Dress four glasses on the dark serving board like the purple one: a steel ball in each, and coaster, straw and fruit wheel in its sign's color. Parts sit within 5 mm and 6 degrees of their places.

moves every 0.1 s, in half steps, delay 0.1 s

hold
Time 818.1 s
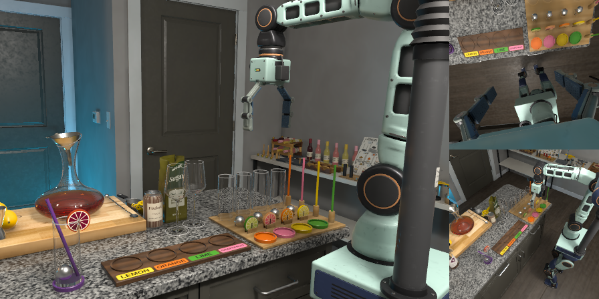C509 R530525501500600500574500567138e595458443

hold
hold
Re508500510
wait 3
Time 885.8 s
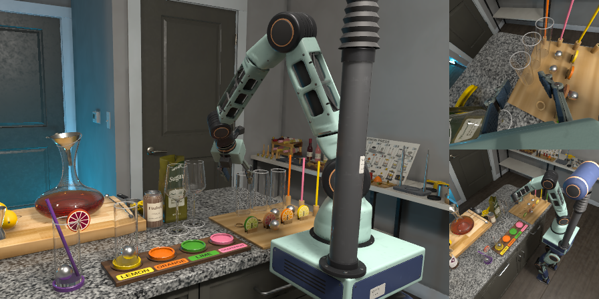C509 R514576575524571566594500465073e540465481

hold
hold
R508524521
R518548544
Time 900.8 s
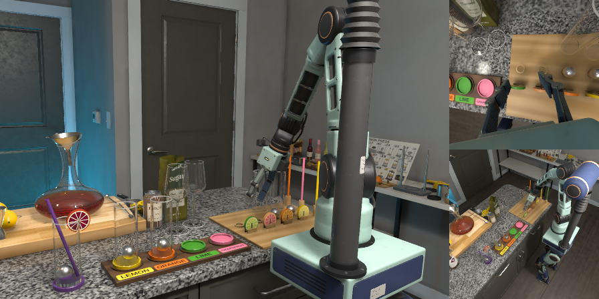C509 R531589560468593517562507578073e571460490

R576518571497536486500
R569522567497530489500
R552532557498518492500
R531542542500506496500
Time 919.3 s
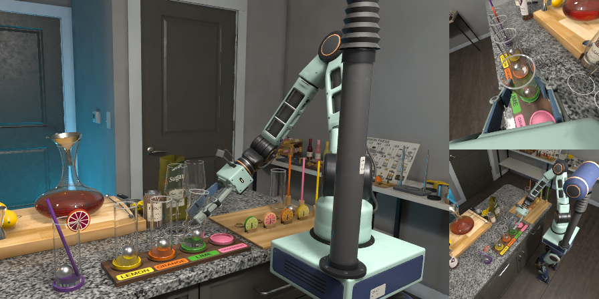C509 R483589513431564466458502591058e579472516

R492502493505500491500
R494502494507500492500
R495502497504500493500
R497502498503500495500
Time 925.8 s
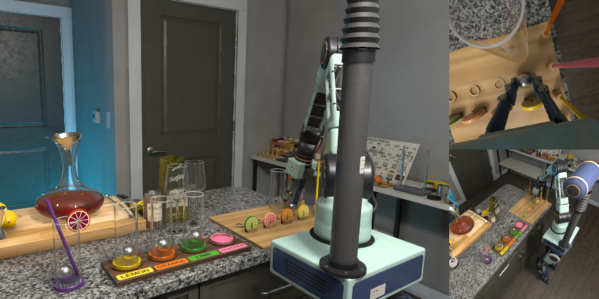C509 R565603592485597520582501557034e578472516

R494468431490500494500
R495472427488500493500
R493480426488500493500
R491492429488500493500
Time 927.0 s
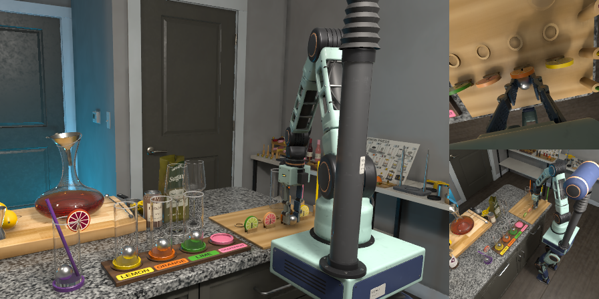C509 R560608565499600500582501557034e569469511

hold
hold
R500500500500500500518
hold
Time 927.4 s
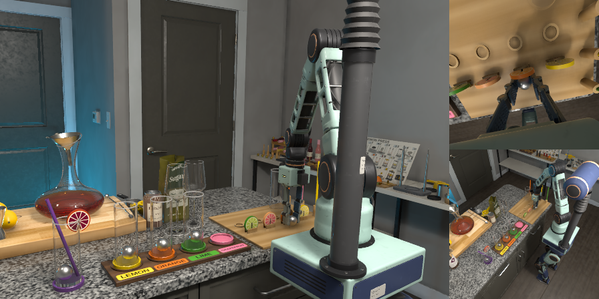C509 R561608565499600500582501557034e569469511

hold
hold
hold
hold
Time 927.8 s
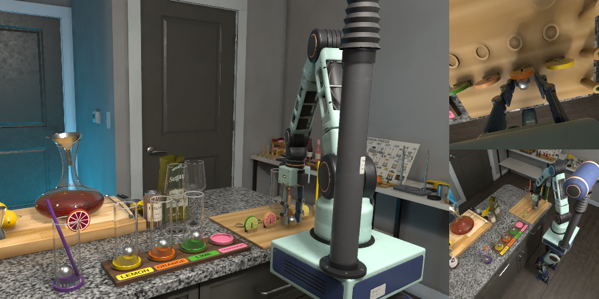C509 R561608565499600500582501557052e569469511

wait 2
R500484500500500500521
R500468500
R498454503
R496448507
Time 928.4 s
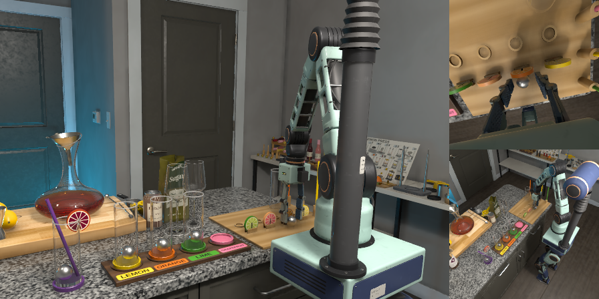C509 R561605565499600500582501557063e569468509

R491446511
R487446518501504498500
R481450524513522498500
R480454530527542498500
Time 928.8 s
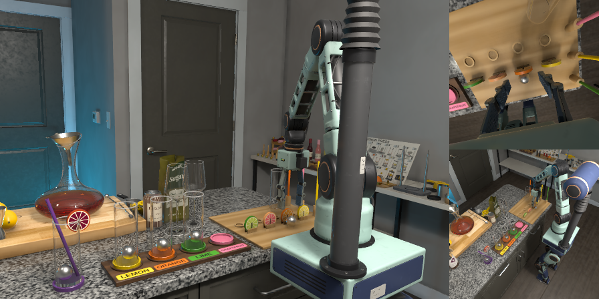C509 R559593568499600501583500556073e569465502

R476458532534552497500
R473462537534552497500
R473468542534552497500
R470470543534552497500
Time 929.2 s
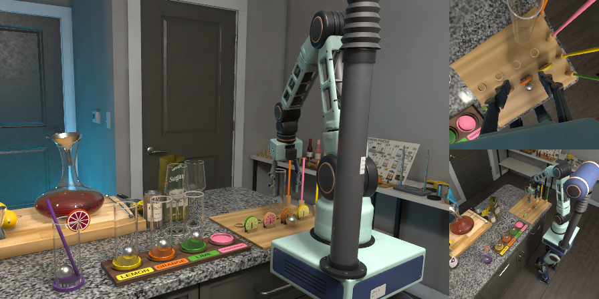C509 R554584575505597522597489523073e566461492

R468472542534554497500
R469474544534554497500
R471476545534552497500
R471478545536552498500
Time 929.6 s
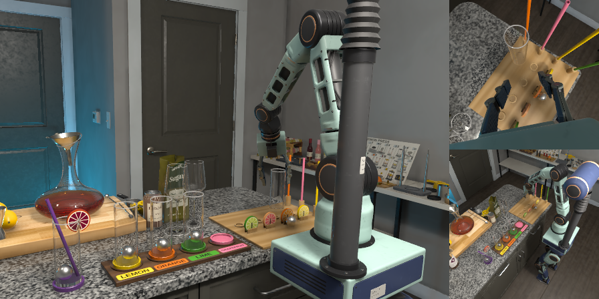C509 R547578584520589541597486481073e558462491

R475482546536554498500
R482490545533552499500
R496504537529540499500
R505512526522528499500e458526528
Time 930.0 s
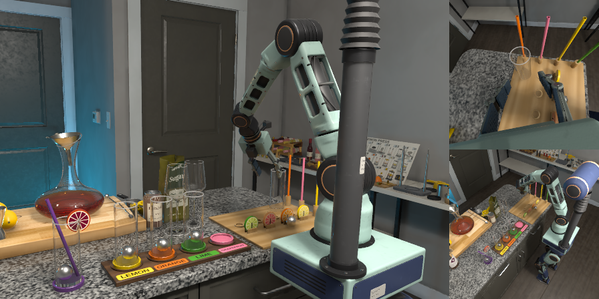C509 R542574594540577550582495443073e544467496

R506510513512516500500
hold
hold
hold
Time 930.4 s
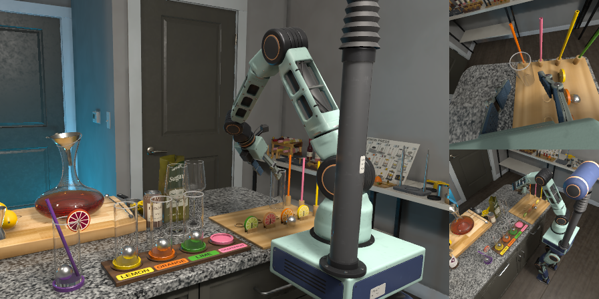C509 R542576598548571552573500432073e538471500

R516524516500500500500
R532550533
R542562543
R542560543
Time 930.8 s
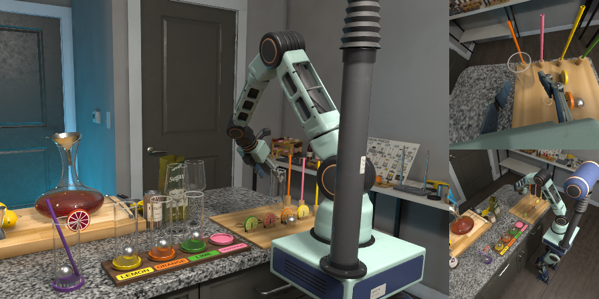C509 R546582601548571552573500432073e536473503

R535548535
R521532524
R510514511
hold
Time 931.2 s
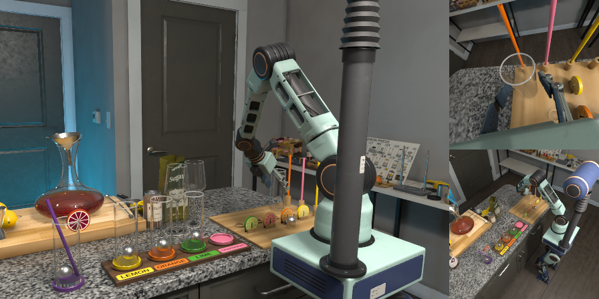C509 R553592609548571551573500432073e533480512

hold
hold
R498500499500500500460
R500500500500500500460
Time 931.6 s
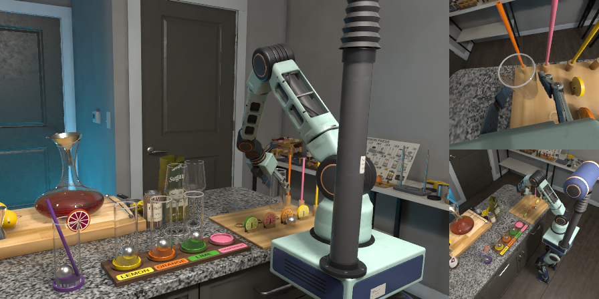C509 R553592609547571552573500432073e533480512

R500500500500500500460
R500500500500500500460
R499500502500500500490
R499500502500500500490
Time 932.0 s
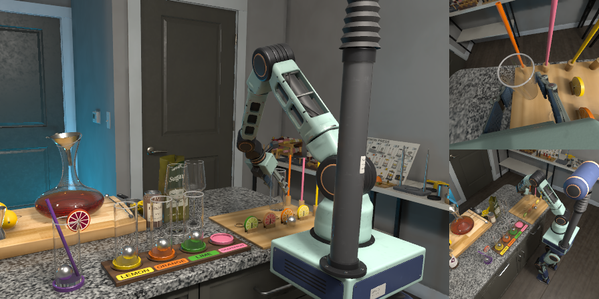C509 R553592609547571552573501432057e533480512

R500500500500500500490
hold
hold
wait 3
R496482495490494501500
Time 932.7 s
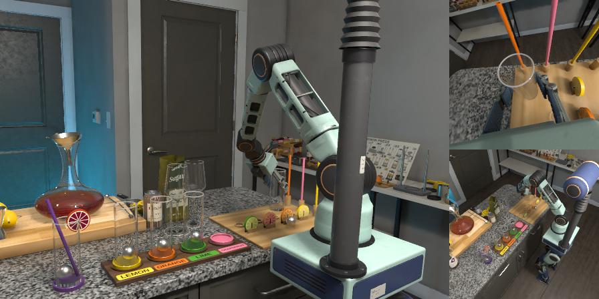C509 R553592609547571552573501432057e533480512

R491464488478486501500
R493448477461478502500
R495446465449470504500
R500450453443466506500
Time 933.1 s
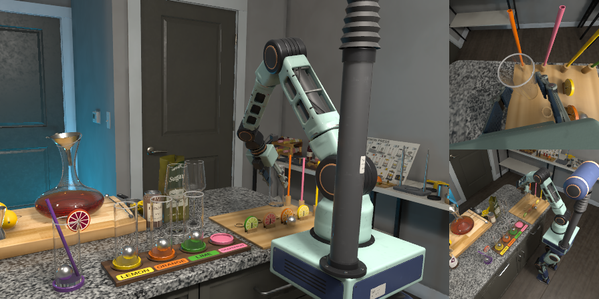C509 R552586606543579544579490440057e543474511

R507462441440464506500
R511480434440464506500
R517496433440464506500
R522506432441464505500
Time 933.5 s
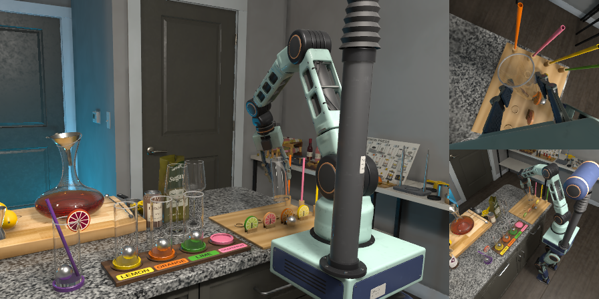C509 R553578594531594515592474471057e557470511

R525514431440464504500
R527520432439466505500
R529522436439466505500
R528524438440466504500
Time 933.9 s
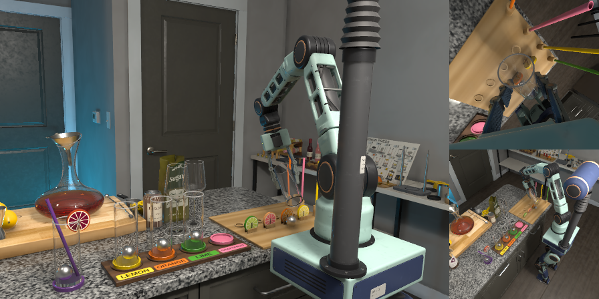C509 R558581580529594481596472509057e562474519

R528524438440464504500
R527522439441466505500e510548553
R529522436443466506500
R529522440457474505500
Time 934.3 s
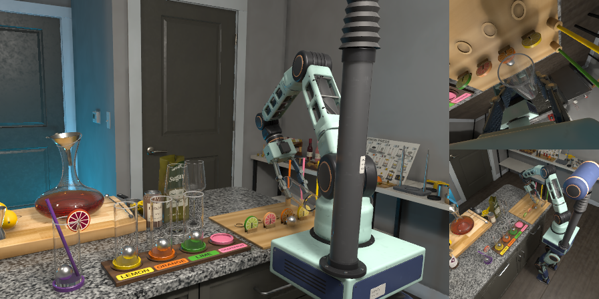C509 R564586566536579450589487543057e563484530

R526524441471484501500
R525530443486492501500
R525536447
R518544457
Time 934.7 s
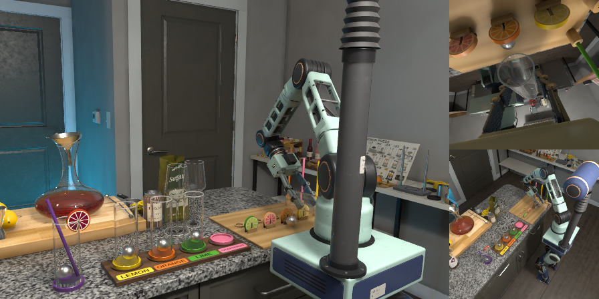C509 R570591554542567439582501557057e564487534

R511550469
R504550486
R498540499
R496522502
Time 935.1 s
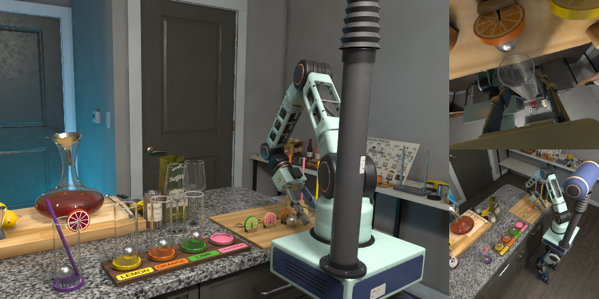C509 R573602547542567438582501557057e565489535

R499506502501500498500
hold
hold
R491510507
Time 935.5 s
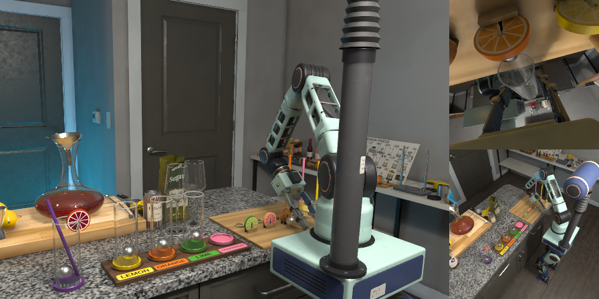C509 R573605547542567439582500557057e564491537

R485518514
R483514518
R485504517
R487500518
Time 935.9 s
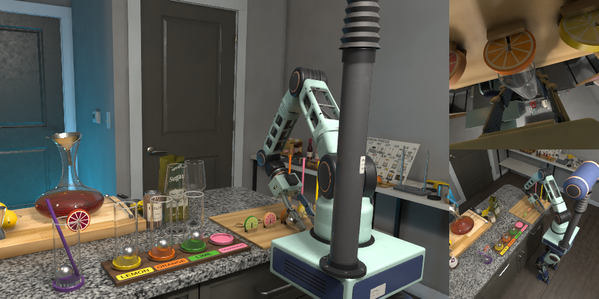C509 R571607549543566438582500557057e563494539

R486500520
R487498518
R488498516
R494500510
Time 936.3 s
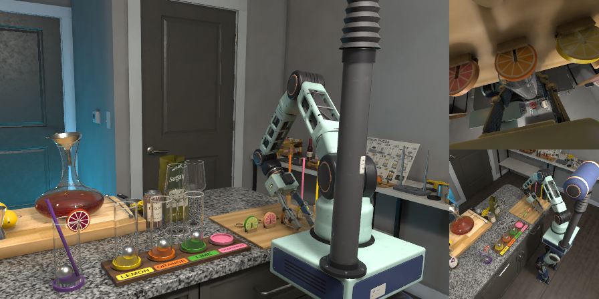C509 R568607553542567439582500557057e561496541

hold
hold
R501498498505500503500
R502496497511500509500
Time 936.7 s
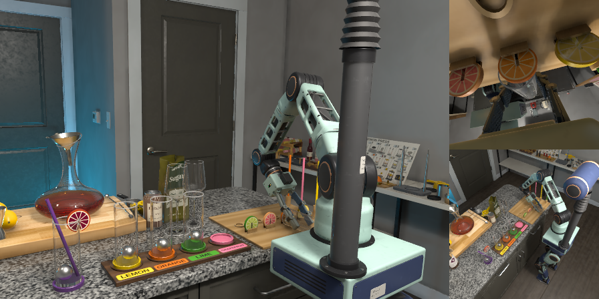C509 R567607554542567439582500557057e561497541

R503492495513500510500
R502492497510500506500
R501492498
R501490498502500501500
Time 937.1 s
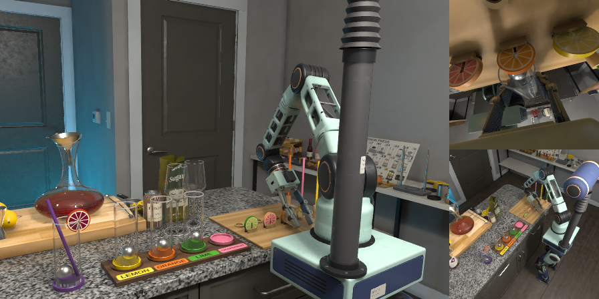C509 R567606554538574445582500557057e563490537

R504488498
R504486498502500501500
R503484495502502501500
R502480492504500505500
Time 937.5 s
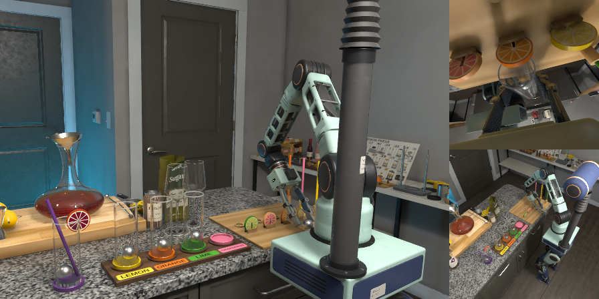C509 R568604553537575446582500557057e564488535

R502474489507498516500
R497468486509498528500
R492462481510496541500
R489460479512492549500
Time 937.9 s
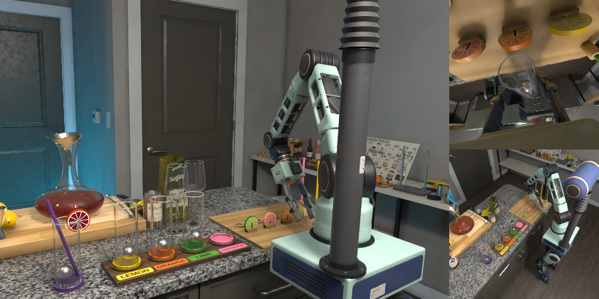C509 R568599551528582450581507558057e569480527

R482460480513488552500
R477462479513486552500
R472466481513484552500
R470470484513482552500
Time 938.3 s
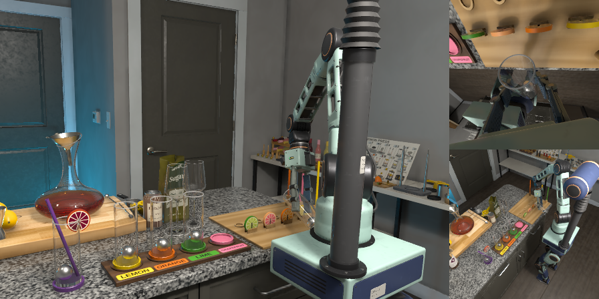C509 R564591546498592460569530566057e580468510

R462474489513480552500
R457480490512480549500e531496479
R452486490512476549500
R449488493515474549500
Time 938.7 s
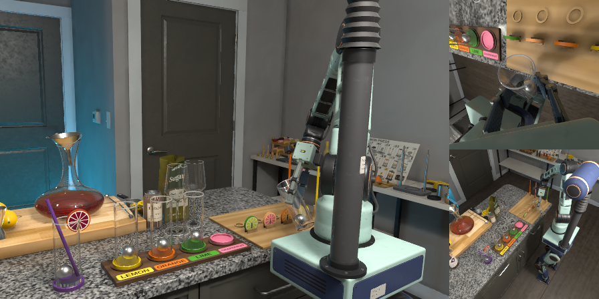C509 R556586543467589467544545578057e586465501

R445492495516474547500
R440494495517474545500
R439496494517472542500
R437496493519472539500
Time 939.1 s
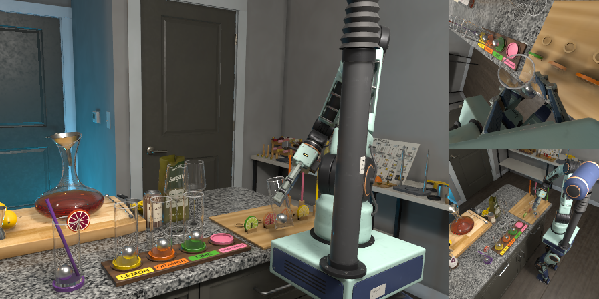C509 R544584542444576469511545589057e593467503

R432496490522472537500
R431496487523474532500
R426496479522474529500
R422498474523476523500
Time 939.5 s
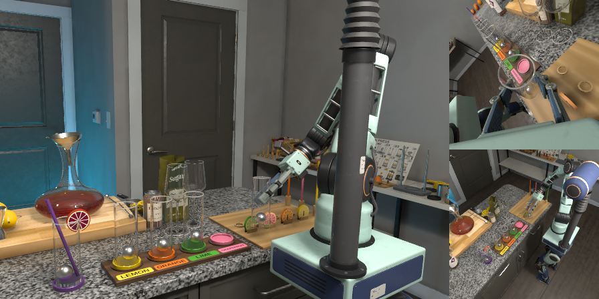C509 R530583539431564466481529594057e598472509

R418500465523478516500
R416500457522482511500
R426504460519486504500e486496503
R442508468517488499500
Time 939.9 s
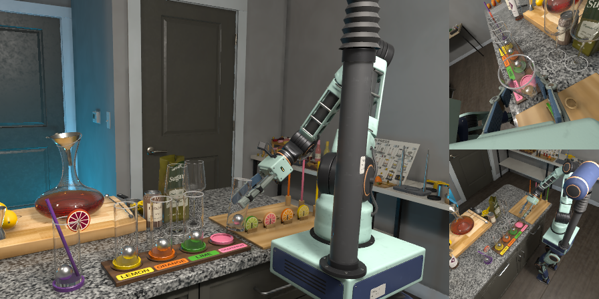C509 R512583532428560465463510592057e598473512

R469506482511494497500
hold
hold
R502500501499500502500
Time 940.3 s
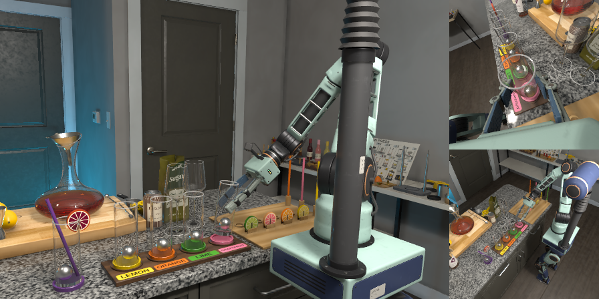C509 R504585527431564466458502591057e595472512

hold
hold
R496506500501500498500
R490514497502500497500
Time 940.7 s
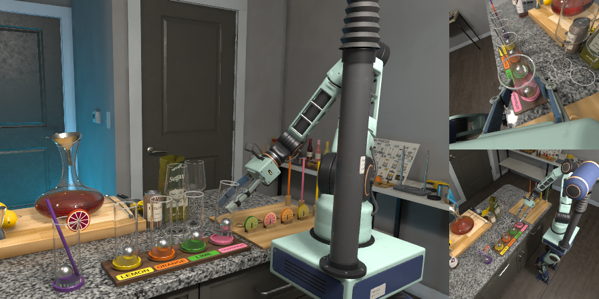C509 R505585527430563466458502591057e595473513

R493516496
R498514499
R499510497502500497500
R495508497504500493500
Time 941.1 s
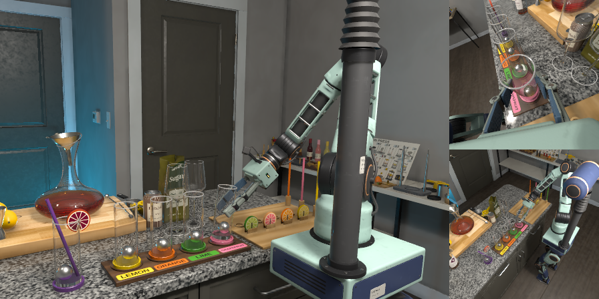C509 R503588527431564467458502591057e595474515

R493504496505500491500
R494502494505500491500
R496504495504500493500
R497504498503500495500
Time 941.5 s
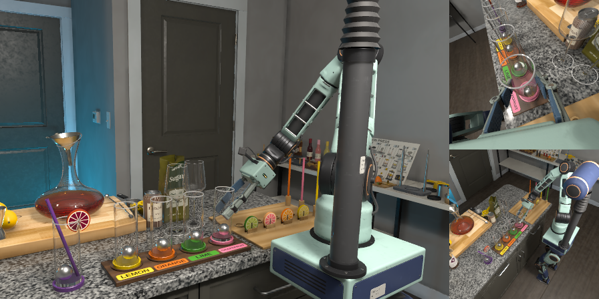C509 R502589526435570469458501591057e591472513

R497504498502500497500
R498504499502500497500
hold
hold
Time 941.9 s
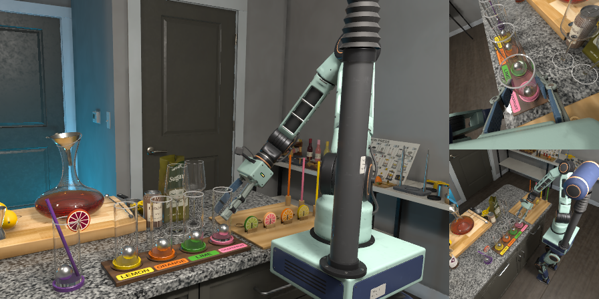C509 R501589526437572471458501591057e588470511

R500504500500500500516
hold
hold
hold
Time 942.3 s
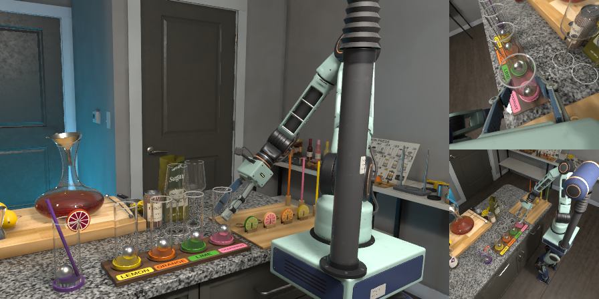C509 R501590525438572471458501591064e588471512

hold
hold
R513486505
R524472510500502500500
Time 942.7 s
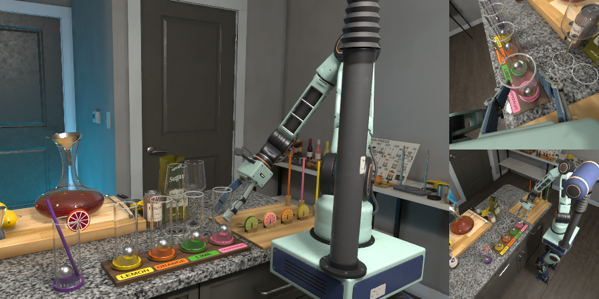C509 R501590525438572471458501591073e588471512

R534462513497512498500
R538458518490526494500
R544458524485544491500
R547464526480556490500
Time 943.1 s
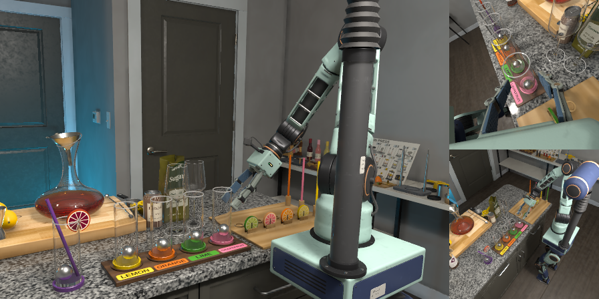C509 R509581530436573477472506596073e587465500

R550474530478558489500
R552482538477560488500
R551492540477560488500
R553498541478560489500
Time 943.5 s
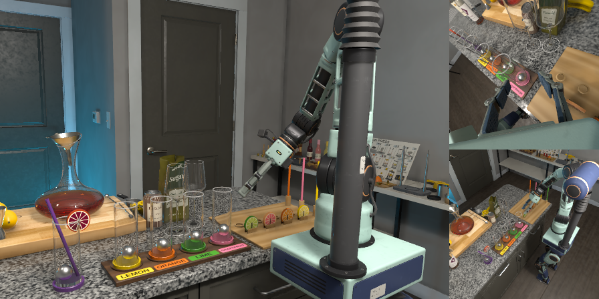C509 R520576537436577494517522596073e578459483

R553504541479560488500
R552508542479560488500
R550510541479560488500
R550512541479560488500
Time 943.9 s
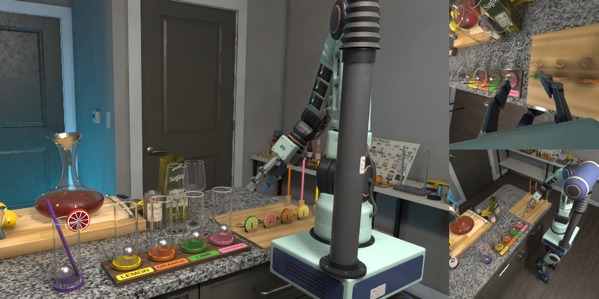C509 R531577546444582509559533574073e574458477

R550514541479560488500
R552514542478562489500
R552514542477562488500
R550512541478560487500
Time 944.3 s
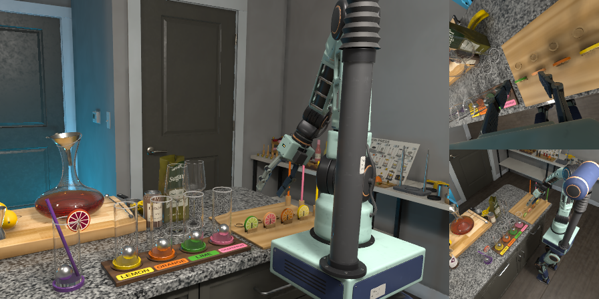C509 R542580555458589517587535534073e575458478

R552512542479562488500
R553512541479562488500
R551514540479562488500
R551514540479562488500
